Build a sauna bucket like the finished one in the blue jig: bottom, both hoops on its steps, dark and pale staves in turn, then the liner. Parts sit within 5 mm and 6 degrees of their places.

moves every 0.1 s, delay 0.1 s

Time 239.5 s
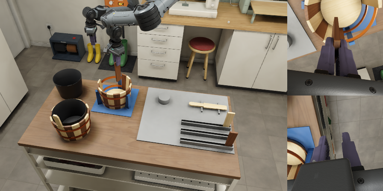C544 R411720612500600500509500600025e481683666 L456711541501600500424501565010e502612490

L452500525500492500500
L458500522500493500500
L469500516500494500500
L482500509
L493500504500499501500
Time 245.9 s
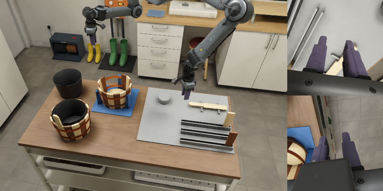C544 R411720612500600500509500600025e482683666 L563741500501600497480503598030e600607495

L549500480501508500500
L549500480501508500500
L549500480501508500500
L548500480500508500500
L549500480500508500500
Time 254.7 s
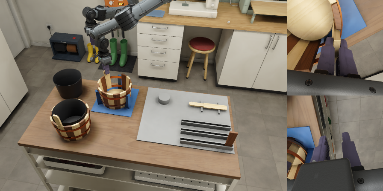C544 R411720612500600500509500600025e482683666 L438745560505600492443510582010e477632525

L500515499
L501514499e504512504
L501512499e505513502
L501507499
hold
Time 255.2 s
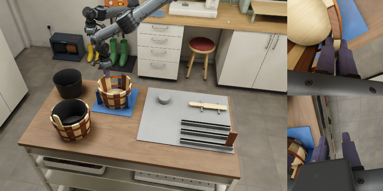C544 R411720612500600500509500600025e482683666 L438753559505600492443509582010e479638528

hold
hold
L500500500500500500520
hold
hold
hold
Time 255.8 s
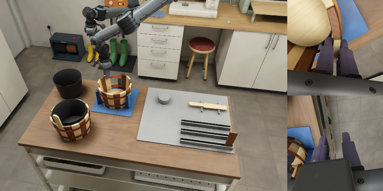C544 R411720612500600500509500600025e481683666 L438753559505600492443509582020e479638528

hold
hold
L500498500
L500490501
L501480500500499500500
L512474493500494500500
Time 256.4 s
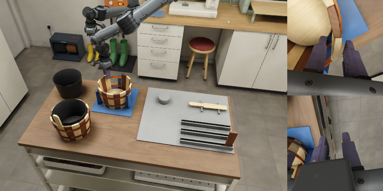C544 R411720612500600500509500600025e482683666 L438751559505600492443509582030e479637527

L525474484501488500500
L537483476501485500500
L543494472501484500500
L546499470500483500500
L546500469500483500500
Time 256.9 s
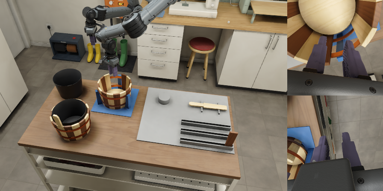C544 R411720612500600500509500600025e482683666 L452741550505600494427508568030e490633507

L546501469501483500500e542497466
L546501469501483500500e544494468
L545500470500483500500
L545500470500483500500
L546500470501483501500
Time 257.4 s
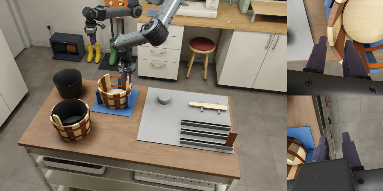C544 R411720612500600500509500600025e482683666 L478741533506600496409507540030e514631489

L546501469501483501500
L546501470500484500500
L545500470500484500500e553486490
L545500470500483501500e555484494
L545500469500483501500e556484498
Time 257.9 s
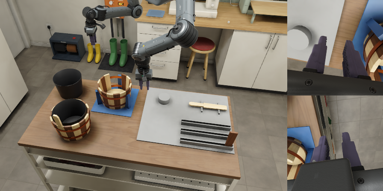C544 R411720612500600500509500600025e482683666 L503741517506600499401506510030e545626480

L545500470500483501500
L545500469500483501500
L546500469500483500500
L545500469500484500500
L544500469500483501500
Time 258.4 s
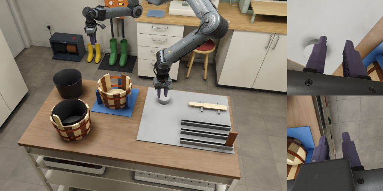C544 R411720612500600500509500600025e482683666 L529741500505600501403505477030e575617483

L545500470500483501500
L545500470499483500500
L545500470499483500500
L545500469500483501500
L545500469500484501500
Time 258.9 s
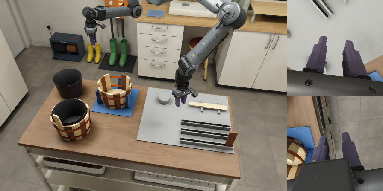C544 R411720612500600500509500600025e482683666 L554741484503600502415504447030e593609491

L545500469499484500500
L544500469499483500500
L545500470499483501500
L546500470499483501500
L546500470500483500500
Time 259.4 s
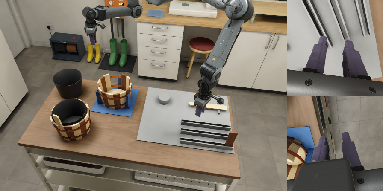C544 R411720612500600500509500600025e482683666 L579741467501600501437502423030e600606495

L544500469500483500500
L545500469499484500500
L545500469499484500500
L545503469499483500500
L542507471499483500500
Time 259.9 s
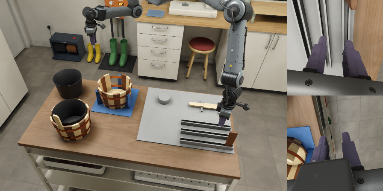C544 R411720612500600500509500600025e482683666 L605741450500600501465501407030e598609494

L530516479499488500500
L516525488499493500500
L506526496499496500500
L502520500
L501510499
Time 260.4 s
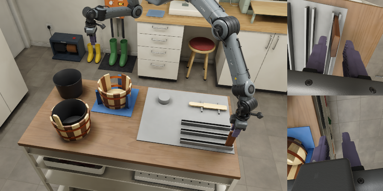C544 R411720612500600500509500600025e481683666 L618750441499600501484500401030e589627492

hold
L500501500
hold
L500500500500500500479
hold
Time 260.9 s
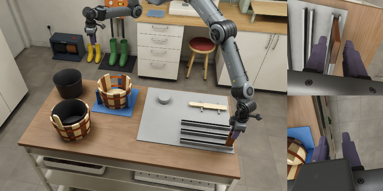C544 R411720612500600500509500600025e482683666 L619753441500600500484500401030e588631493

L500500500
hold
hold
hold
L500498500
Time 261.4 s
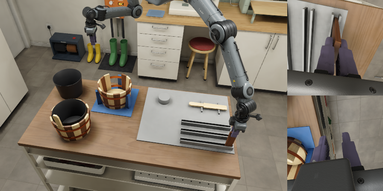C544 R411720612500600500509500600025e482683666 L619753441500600500484500401010e588631493

L500489500500500500497
L500478500
L498464501
L493455505500499499500
L480460515501498500500
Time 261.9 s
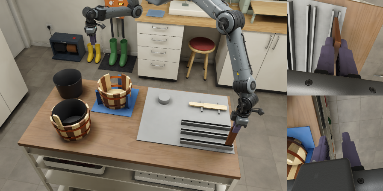C544 R411720612500600500509500600025e482683666 L618741441500600499484499401010e592618492

L467470525501498501500
L459479530501498500500
L457485531501498500500
L455490531500497500500
L456492531500497500500
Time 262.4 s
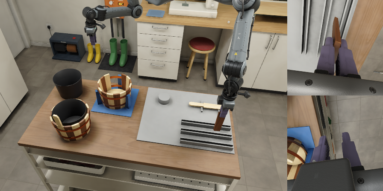C544 R411720612500600500509500600025e482683666 L598728455500600500489500401010e607599501

L457493531501497501500
L456493531501497501500
L457493532500497500500
L456493532500497500500
L456494532
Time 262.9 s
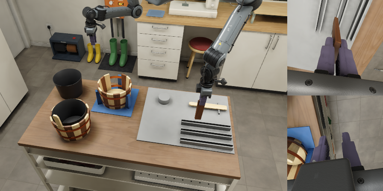C544 R411720612500600500509500600025e481683666 L574724473500600499494499400010e610596504

L457494531501498500500
L457493531501497500500
L456493532500497501500
L456493532500497501500
L457493532500497500500
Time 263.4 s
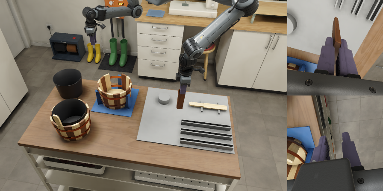C544 R411720612500600500509500600025e481683666 L550720490500600500500500400010e605599499

L457493531500497500500
L457493531501498500500
L457493531501498500500
L456493531500497500500e454520477
L456493532500497500500e446519478
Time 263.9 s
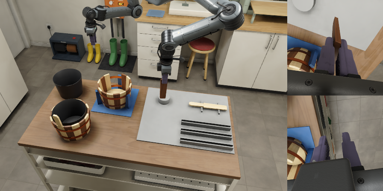C544 R411720612500600500509500600025e481683666 L526716507500600500504500400010e590610489

L456493531500497500500e441518481
L458494532501497500500e437517487
L457494532501497500500e434514491
L456495532500497500500e426506495
L456497532500497500500e422494499
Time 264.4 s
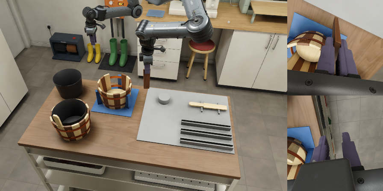C544 R411720612500600500509500600025e481683666 L501712524500600500510500400010e557619479

L456498532500497500500e421486505
L457498531500497500500e427488513
L457499532500497500500e436494518
L456500533501497500500e439491524
L456500532501498500500e446494527
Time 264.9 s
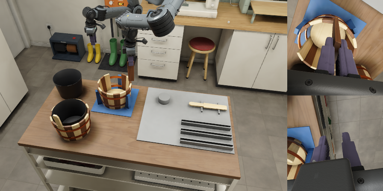C544 R411720612500600500509500600025e481683666 L477712542500600500515500401010e516615483

L456499531500498500500e454502529
L457500532500497500500e458503531
L459500531
L467499524500498501500
L478499517
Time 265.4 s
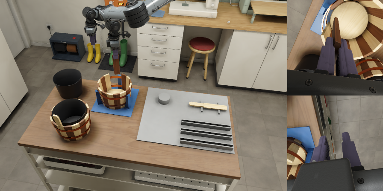C544 R411720612500600500509500600025e481683666 L453711558500600500520500402010e490614500

L489500508
hold
hold
L499516506495500499500
L497533512491500498500
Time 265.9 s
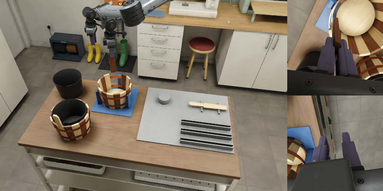C544 R411720612500600500509500600025e482683666 L449712561500600499521499402010e485615504

L497541510493500499500
L498542501e496523517
L498542497e501522511
L497540498e502520510
L498533499
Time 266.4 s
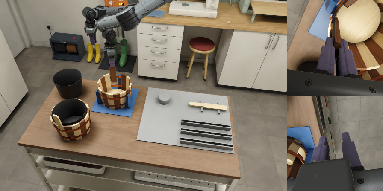C544 R411720612500600500509500600025e481683666 L447735564502600490521490403010e480627517

L498526499
L498520500
L499516501
L500515500
L500515499e507516503
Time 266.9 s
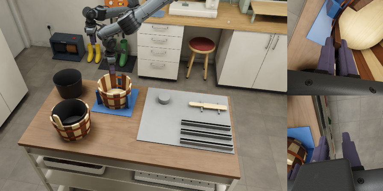C544 R411720612500600500509500600025e482683666 L447748564502600491521490403010e480635521

L500514499
L501512499
L500506499
L500502499
hold
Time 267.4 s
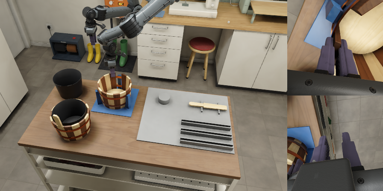C544 R411720612500600500509500600025e482683666 L447753563502600491521490403010e483641523

hold
L500500500
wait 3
L500500500500500500540
L500500500500500500540
L500500500500500500540
L500500500500500500540
L500500500500500500540
L500500500500500500534
hold
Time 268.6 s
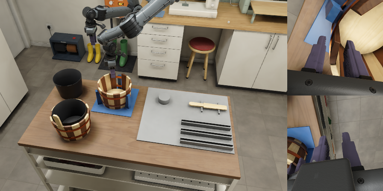C544 R411720612500600500509500600025e482683666 L447753563502600491521490403040e483641523

hold
L500496500
L500488501
L503477501
L510467500501501498500
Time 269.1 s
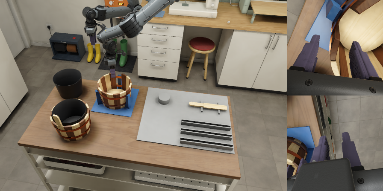C544 R411720612500600500509500600025e482683666 L447749564502600491521491403052e483639522

L522467496501502496500
L538480490501503496500e512488474
L550492486502503495500e519493471
L554498484502503494500e523498472
L553500484501504495500e525500474
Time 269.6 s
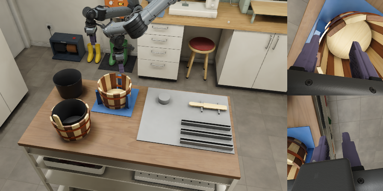C544 R411720612500600500509500600025e482683666 L465738559508599493516492402052e488633509

L553501484501504495500e526500476
L553501484501503494500e527500477
L553501484502503494500e527499479
L553502485502504495500e529499480
L552502484501503495500e530499481
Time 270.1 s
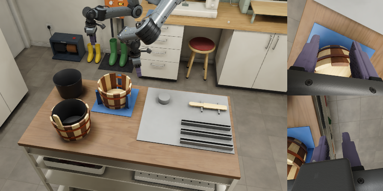C544 R411720612500600500509500600025e482683666 L495738551517598495508494401052e503633496

L553503484501503495500e536503483
L553504484501504495500e544507483
L553504485501504494500e544506486
L552505484501503494500e549506488
L551506484501503495500e555506491
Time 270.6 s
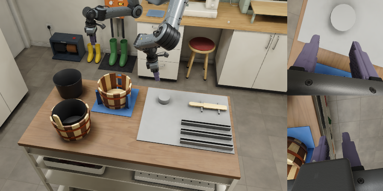C544 R411720612500600500509500600025e482683666 L524740543526596496501496400052e524634487

L553507484500503495500e557504494
L552508484500503495500e558501498
L551509484501504495500e557498501
L552509484501504495500e553495504
L552509484500503495500e545491504
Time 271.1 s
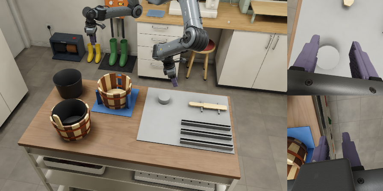C544 R411720612500600500509500600025e482682666 L553744534535593495494497400052e556635485

L551510484500503495500e542490506
L551511483500504495500e538490507
L550514484500504495500
L546521486500503495500e520500508
L539530488500503495500e508512509
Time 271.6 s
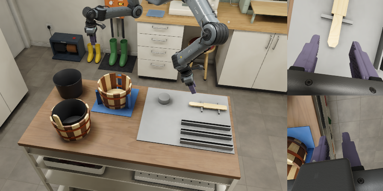C544 R411720612500600500509500600025e482683666 L581751526544589493487498401052e577631488

L528540492500503495500
L514542496500502496500
L504534499
L501522499
L500510499
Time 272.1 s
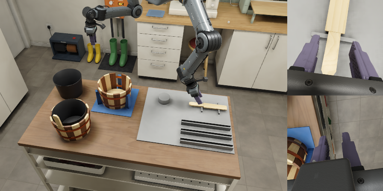C544 R411720612500600500509500600025e481683666 L592771523550586491484500401052e574643493

hold
hold
hold
L500508500
L500516500
L500518501
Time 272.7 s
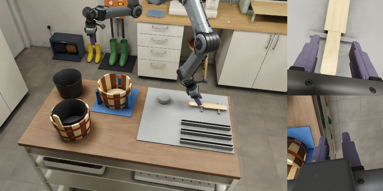C544 R411720612500600500509500600025e482683666 L592774522550586491484499401052e572646494

L500516500
L500510500
hold
L500500500
hold
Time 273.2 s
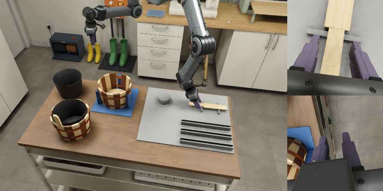C544 R411720612500600500509500600025e482683666 L592780522550586491484500401052e569651497

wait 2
L500500500501500500460
L500500500501500500460
L500500499500500500460
hold
L500500500500500500460
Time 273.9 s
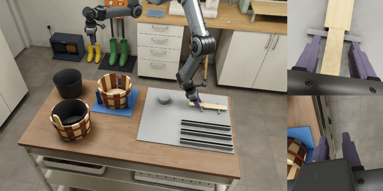C544 R411720612500600500509500600025e482683666 L592780522550586492484500401041e570651497

hold
hold
hold
L500494500e499496497
L500484500e503488492
L500474499500498503500
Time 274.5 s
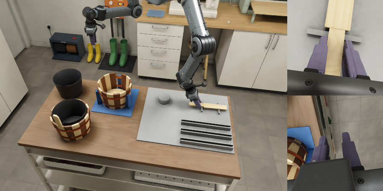C544 R411720612500600500509500600025e482683666 L592779523550586492484500401028e569650496

L499466501501495508500
L497462504502492512500
L495462505502491515500e547448498
L492462506501490517500
L491463506500490517500
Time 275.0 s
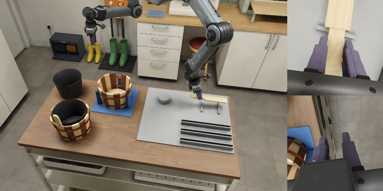C544 R411720612500600500509500600025e482683666 L590761524535594498494500400028e586629492

L489464508500490517500
L488464510499490516500
L486465511498490516500
L484466513498491517500
L482467515498491517500
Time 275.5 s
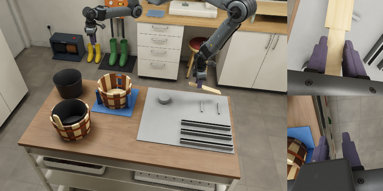C544 R411720612500600500509500600025e482683666 L584741529506600500514500401028e604604498

Re501500500 L481468517497490517500e504483504
L479471518496490517500e497496498
L478472519495490516500e496508496
L475474519495490516500e496520495
L473476519494491515500
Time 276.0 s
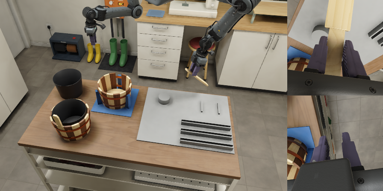C544 R411720612500600500509500600025e482683666 L573724538475597492532500405028e606597500

L471478519494491515500
L470479518493490515500e502551509
L472482515493491513500e506549518
L478487512494492511500e509538520
L481490508495494509500e511525522
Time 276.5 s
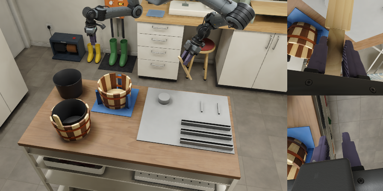C544 R411720612500600500509500600025e482683666 L557712547454585475548500412028e606618503

L481492508496495508500e516515526
L477491509495494509500e522514536
L473489510493493510500e525517546
L470487510492491511500e522521553
L467487510491490512500e516525558
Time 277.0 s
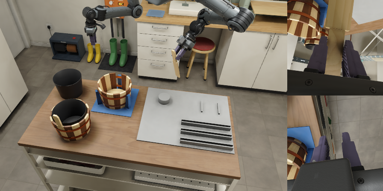C544 R411720612500600500509500600025e482683666 L545706552444572460558500419028e616629521

L464487510489491513500e510527563
L463488510489491513500e505525566
L466490508490491511500e500521563
L472492506492493509500e495516552
L481495504494495506500e495510536
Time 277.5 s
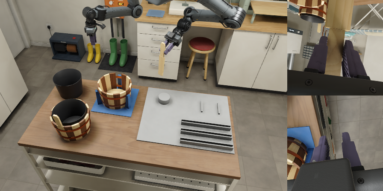C544 R411720612500600500509500600025e482683666 L526700556440549437572500431028e620643556

L491498502497498503500e497504517
hold
hold
hold
hold
